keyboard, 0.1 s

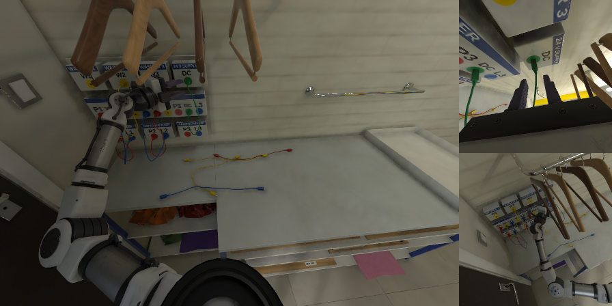R -193 210 622, 63 1 78, 3 -100 -1, 32. Base. Camera 609, 0 67 74, 100 0 0

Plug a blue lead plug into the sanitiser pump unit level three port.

> d2 f5 s26
